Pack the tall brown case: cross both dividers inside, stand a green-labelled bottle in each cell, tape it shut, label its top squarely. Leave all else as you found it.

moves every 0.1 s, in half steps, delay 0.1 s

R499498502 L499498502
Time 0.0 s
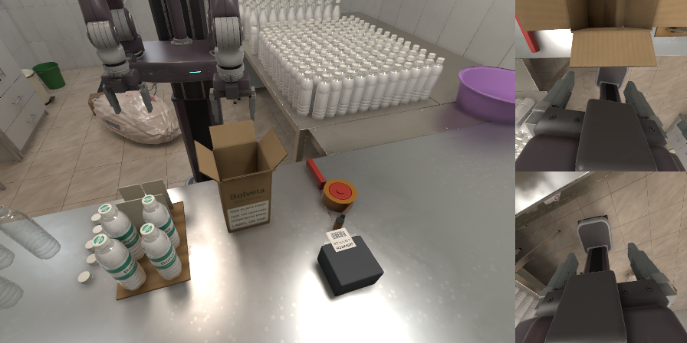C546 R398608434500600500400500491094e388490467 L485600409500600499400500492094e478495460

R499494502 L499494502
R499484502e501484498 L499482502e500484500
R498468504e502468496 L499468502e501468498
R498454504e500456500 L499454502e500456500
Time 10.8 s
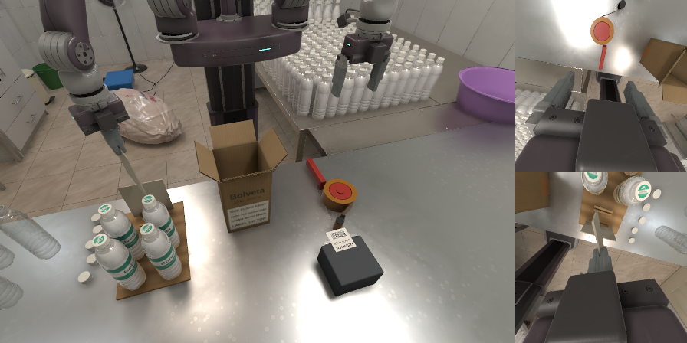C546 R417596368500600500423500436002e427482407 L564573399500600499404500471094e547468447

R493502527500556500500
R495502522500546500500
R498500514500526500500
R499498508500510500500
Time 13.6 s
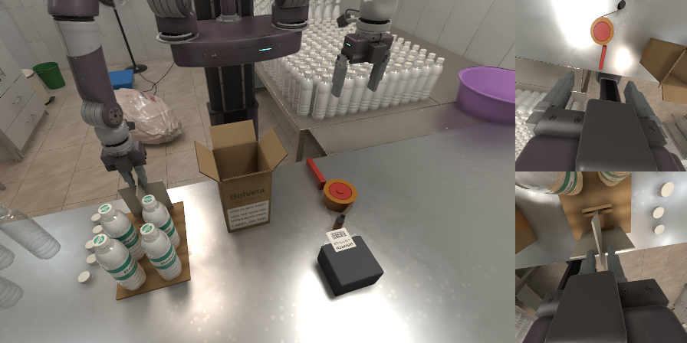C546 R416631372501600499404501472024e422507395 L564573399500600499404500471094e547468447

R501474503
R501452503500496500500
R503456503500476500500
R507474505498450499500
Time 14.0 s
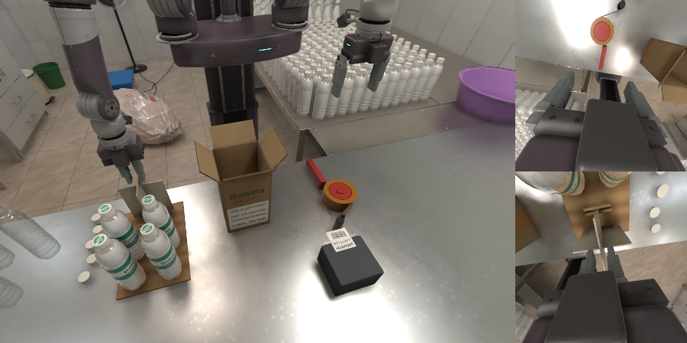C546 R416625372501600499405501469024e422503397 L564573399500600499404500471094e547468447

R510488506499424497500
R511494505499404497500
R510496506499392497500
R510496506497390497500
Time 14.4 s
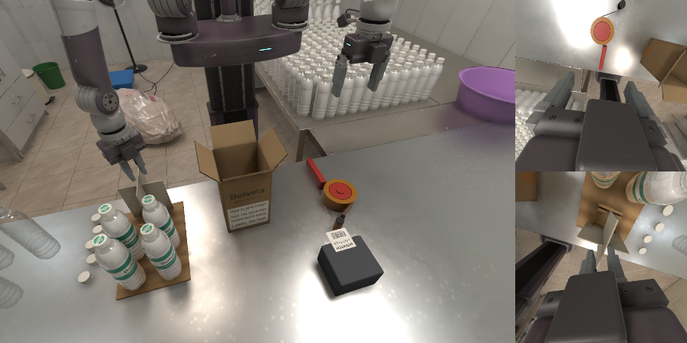C546 R418622373503600500439501421024e423500398 L564573399500600499404500471094e547468447

R512496507497394497500
R512496507499400497500
R508506507499420497500
R505518504499444497500
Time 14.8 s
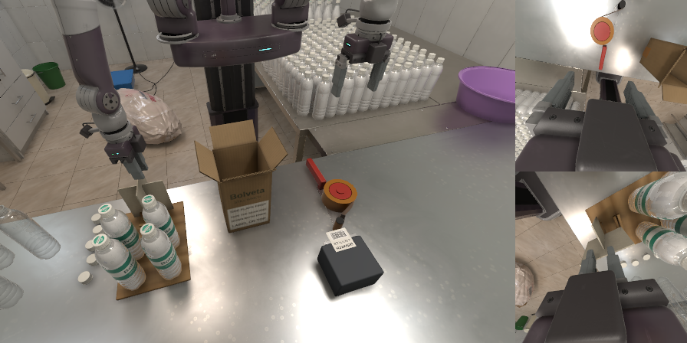C546 R420622374505600502510501401024e424500399 L564573399500600499404500471094e547468447

R503534503498470499500
R501546503
R501548503e496542479 Le503502499
R501542503500502500476
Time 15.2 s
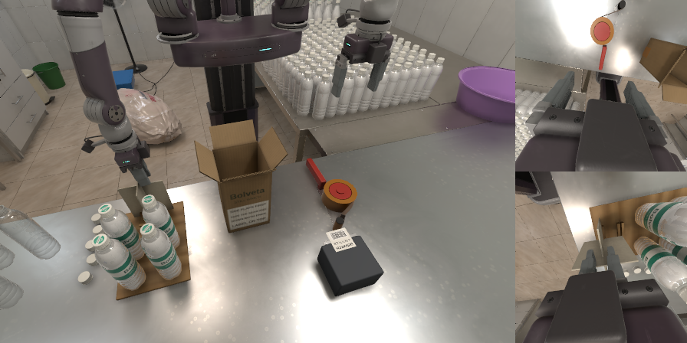C546 R421631374506600502529500404024e423506397 L564573399500600499404500471094e547468447

R501524503
hold
hold
hold
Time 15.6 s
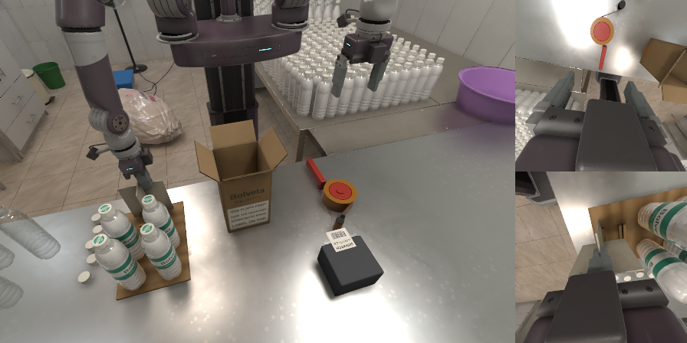C546 R421635374506600502529501404002e423511394 L564573399500600499404500471094e547468447

hold
R499476502
R501450503
R502434505500504500500
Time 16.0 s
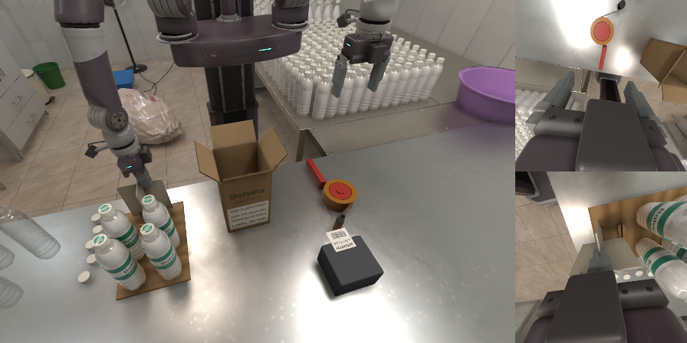C546 R420632374506600502528500404002e423509395 L564573399500600499404500471094e547468447

R505426504501512498500
R507410503501522498500
R510398502502532501500
R513392501502538501500
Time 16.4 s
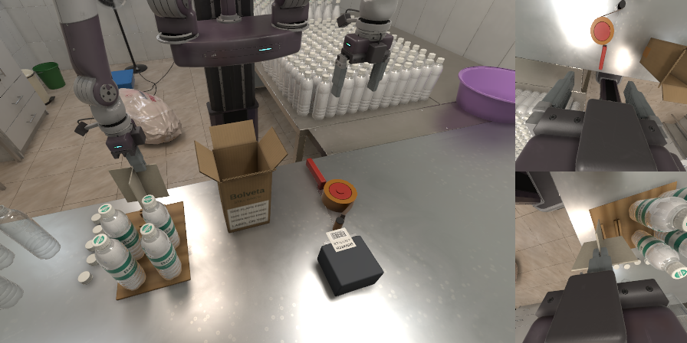C546 R422615374506600501517500401002e424495400 L564573399500600499404500471094e547468447

R514392502503538499500
R522390500501540498500
R528392496499542497500
R538398492497542497500
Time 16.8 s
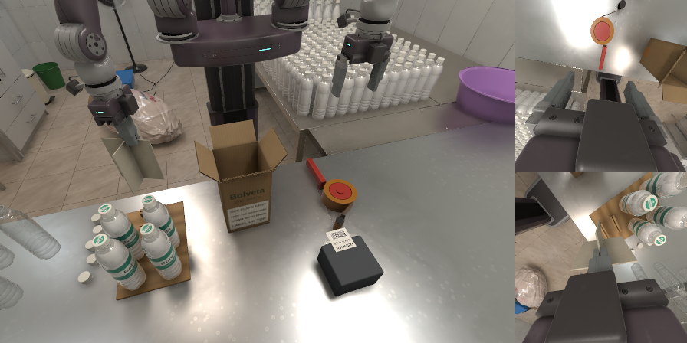C546 R425592374506600499488500401002e429478411 L564573399500600500404500471094e547468447

R551402486495544496500
R561408482495546496500
R569416479494548493500
R579426481492548493500
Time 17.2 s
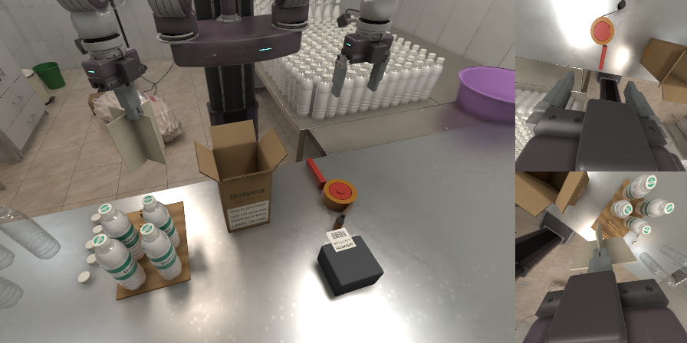C546 R436572370507600493456497410002e436467423 L564573399500600499404500471094e547468447

R588438486494548493500
R596456494496546494500
R603474501498544495500
R610488506500544494500
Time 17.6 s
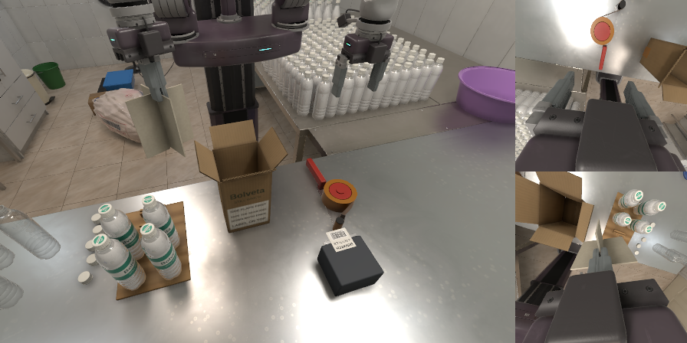C546 R455561368507599486428495431002e443462431 L564573399500600499404500471094e547468447

R611496509500542494500
R610500511500540494500
R608504512502540494500
R591528509506534496500
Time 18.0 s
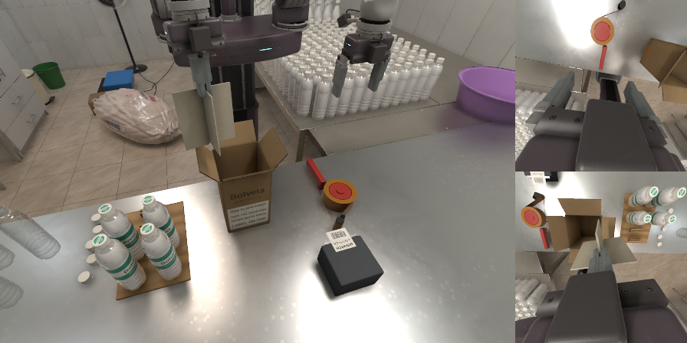C546 R478560370505599485410498456002e452462431 L564573399500600499404500471094e547468447

R571552507510526497500
R544558503511516500500
R522548500508508501500
R506528502504502500500
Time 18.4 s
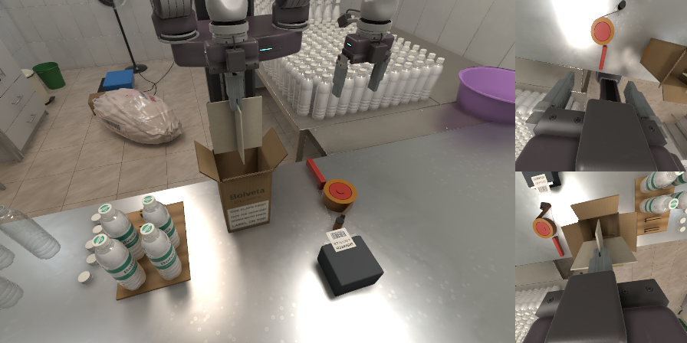C546 R491570371502600492404500471002e462468425 L564573399500600499404500471094e547468447

R500510504
R498502504
hold
hold
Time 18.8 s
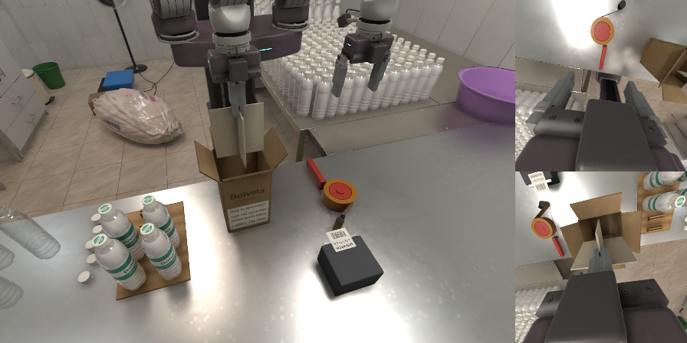C546 R492573371503600493404500471002e464471422 L564573399500600499404500471094e547468447

hold
hold
hold
R497498503
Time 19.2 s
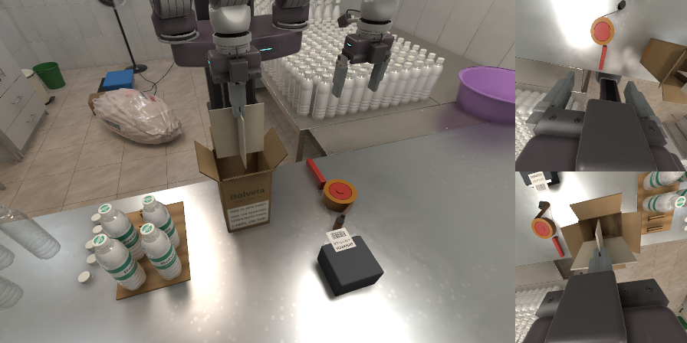C546 R492573371502600493404500471002e464471422 L564573399500600499404500471094e547468447

hold
R497498503
hold
hold
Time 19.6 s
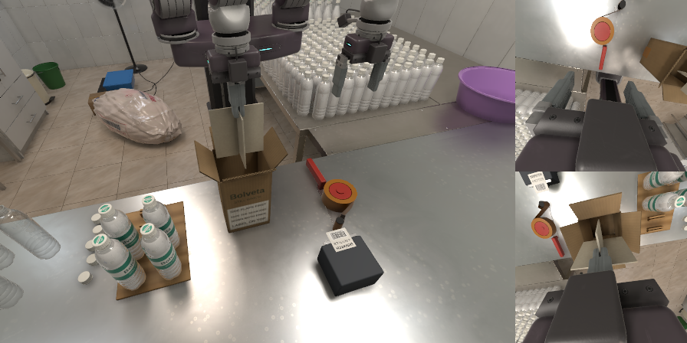C546 R492573371503600493404500471002e464471422 L564573399500600499404500471094e547468447

hold
R499514497502500501500
R500532494504500502500
R500544496
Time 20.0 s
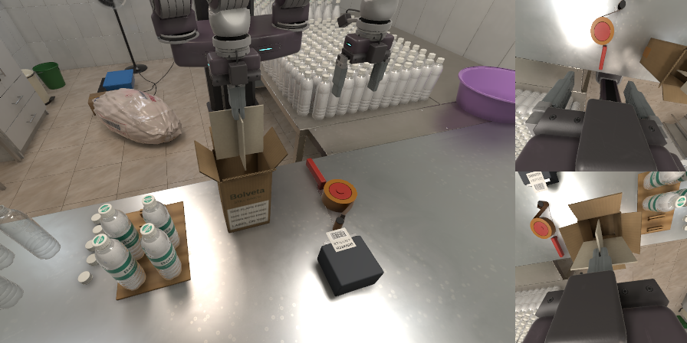C546 R492575371502600494404500471002e464471421 L564573399500600499404500471094e547468447

R499550497
R499562502500500500500
R499578502
R495608511
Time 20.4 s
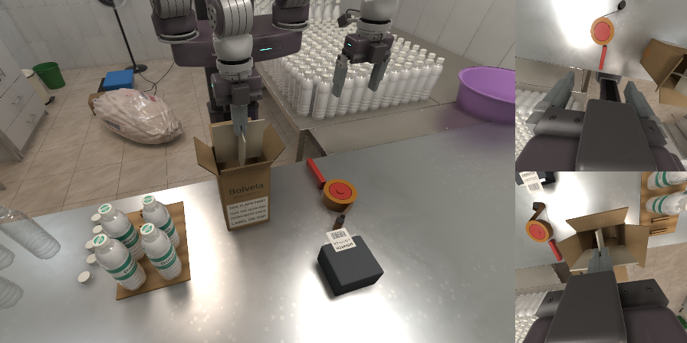C546 R492584368502600493404500472003e467477416 L564573399500600499404500471094e547468447

R493634517
R500500496500500500500
hold
hold
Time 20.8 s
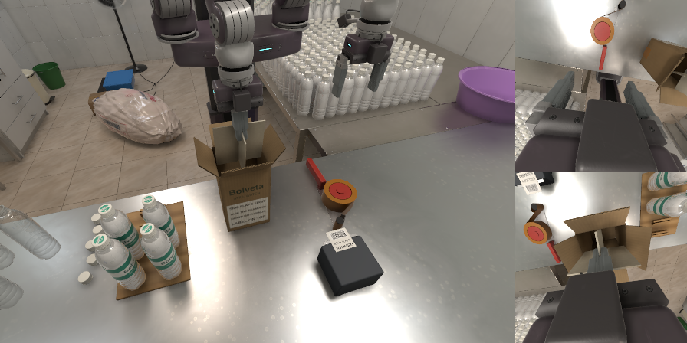C546 R493586368502600493404499472002e468479415 L564573399500600499404500471094e547469447

hold
hold
R499490502494500498500
R499482497489500495500
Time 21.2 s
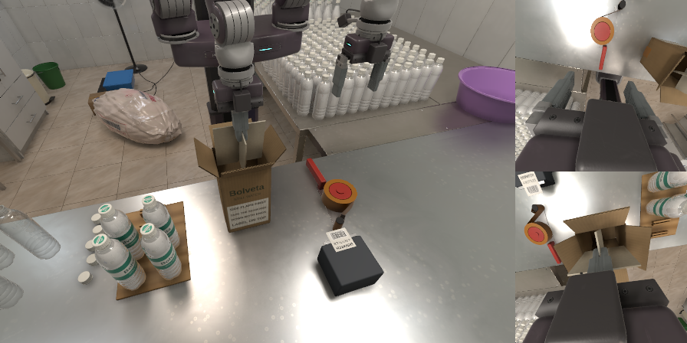C546 R493586368502600493404500472002e468479415 L564573399500600499404500471094e547468447

R500482496486500497500
R498488499486500497500
R498500506488500497500
R497512512491500496500
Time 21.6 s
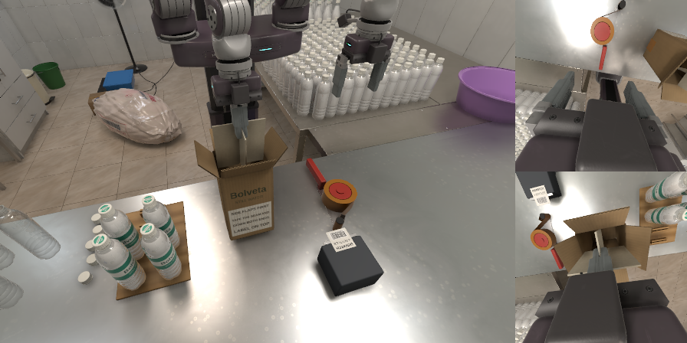C546 R493584366505598482404500472002e466476418 L564573399500600499404500471094e547468447

R497522514493500497500
R495538513491500496500
R495560511
R495586511498498499500
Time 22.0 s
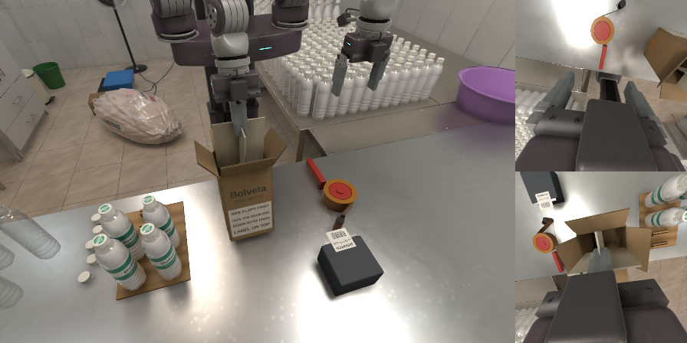C546 R493584368507597475404500472002e466475420 L564573400500600499404500471094e547468447

R501502492500500500500
hold
hold
hold
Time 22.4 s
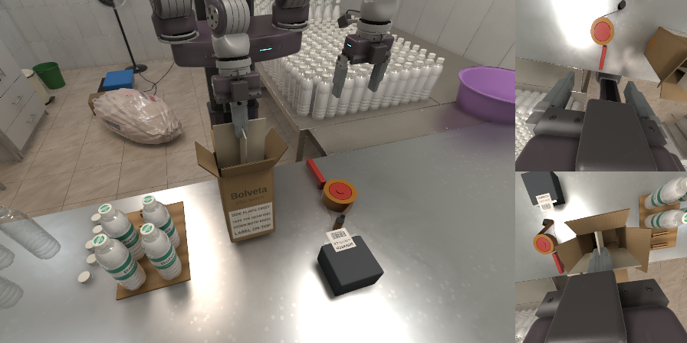C546 R493584367507597475404500472002e466475421 L564573399500600500404500471094e547469447

hold
hold
hold
hold
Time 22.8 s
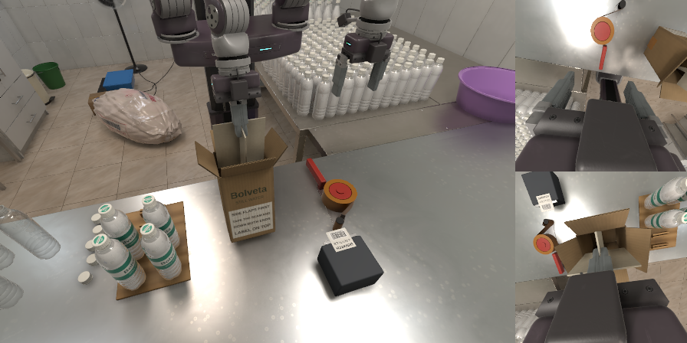C546 R493584367507596474404500472002e466475421 L564573399500600499404500471094e547468447

R499502497506500500500 L479510487498500510460
R499500497510500502500 L460518477495500517460
R500502496512500503500 L447524472493500523460
R500502496511500505500 L441526469491500527479
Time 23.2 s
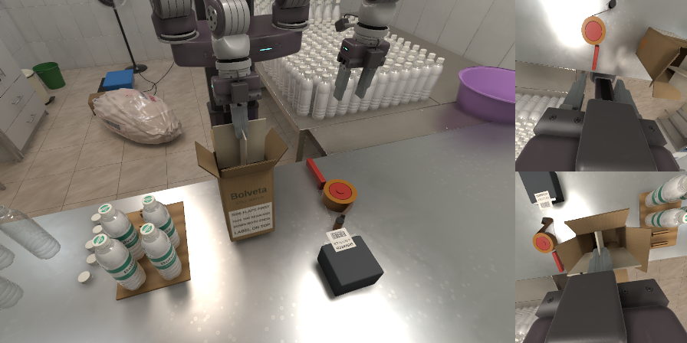C546 R493584366506598479404500472002e466475419 L559576395492600497405492471042e547470445

R500504494509500504500 L437526468490500529500
R502506494510500502500 L437526468490500529500
R502506494510500502500 L438526466490500529500
R500508496508500501500 L438526466490500529500
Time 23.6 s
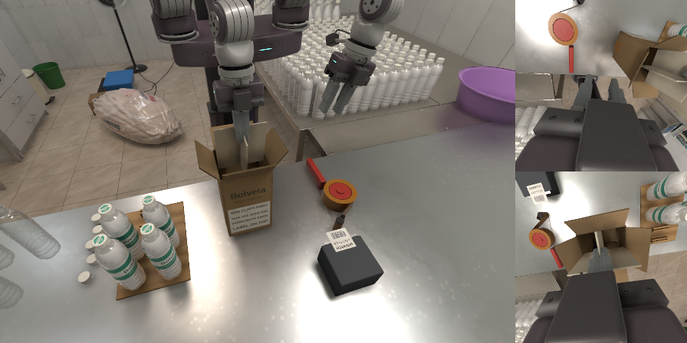C546 R494586365503599488404500472002e467478415 L546582388472596491408471472033e548475439

R500510496508500501500 L440526467490500529500
R501510498506500502500 L440526467490500529500
R500508500504500502500 L438526466490500530500
R498506504502500501514 L440524467490500529500
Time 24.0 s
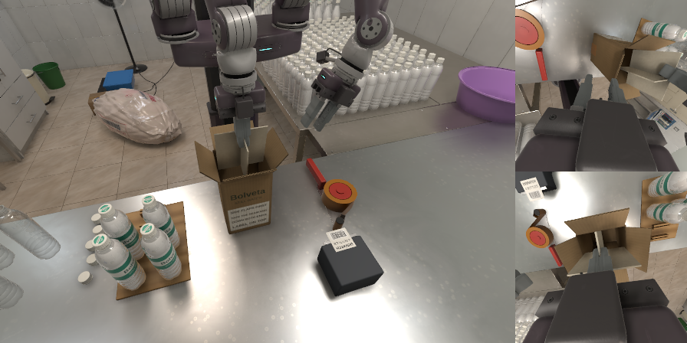C546 R494587363502600493404500472002e469482412 L533588380454587486416452475033e548483432

L450520475490500524500
L461514480492500519500
L477506488495500511500
hold
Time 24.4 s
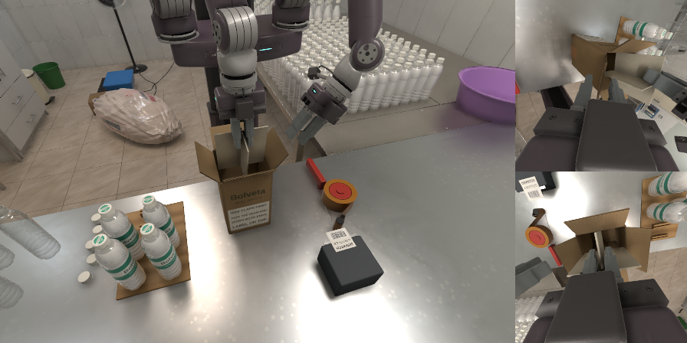C546 R494588363501600494404500472017e469482412 L524592374441578482425438478033e548492427

hold
hold
hold
hold
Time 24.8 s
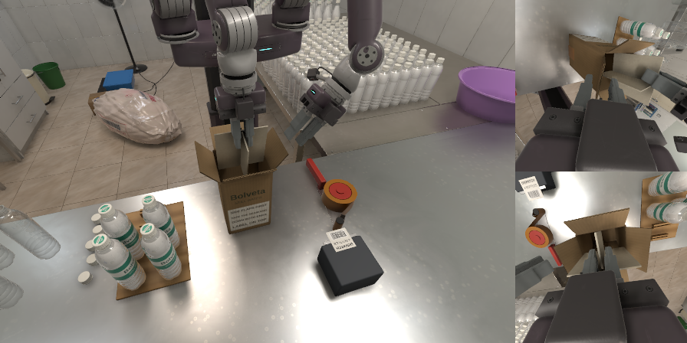C546 R494588363501600494404500472017e469482412 L524592374440578481425437479033e548493426

L497498503
hold
L498498504
hold
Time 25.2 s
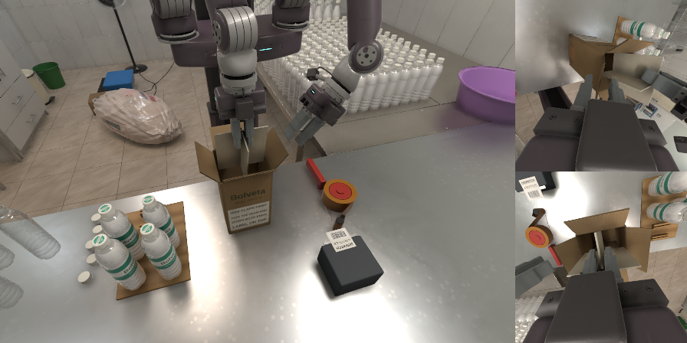C546 R494588363501600494404500472017e469482412 L523592374440578481425437479033e548492426

hold
R502496496510500502500 L486514498
R503490488517500505500 L473530493
R504486480519500506500 L468538489
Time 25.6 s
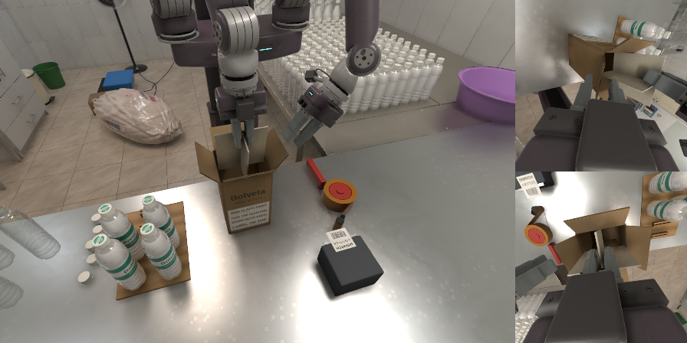C546 R494587363500600499404500472016e469483411 L522594374440578481425437479033e548493426

R502488484517500505500 L469536487499500502500
R501492492511500505500 L471532492
R500494500504500502500 L475530498
L477526499
